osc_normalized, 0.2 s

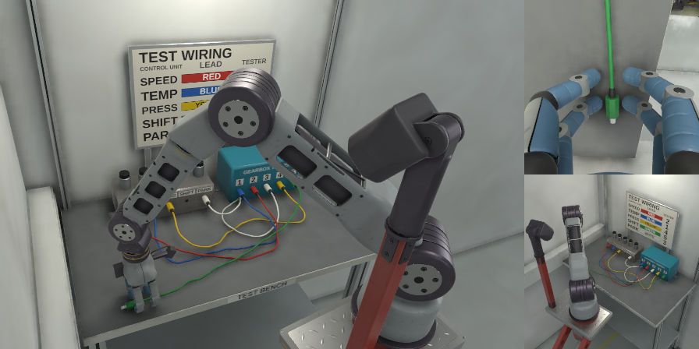R 604 399 20, 0 -5 -100, -100 4 -1, 24, tips 18 -20 147, 18 20 147, -18 20 147, -18 -19 147. Base. Camera -124 626 905, 67 -49 -56, -53 -84 10

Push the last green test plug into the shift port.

[-0.001, 0.000, -0.024, 0.004, 0.006, 0.001, 0.86, 0.000, 0.036, -0.019, 0.000, -0.053, -0.025, 0.000, -0.047, -0.025, 0.000, 0.056, -0.025, 0.000, 0.000, 0.000]
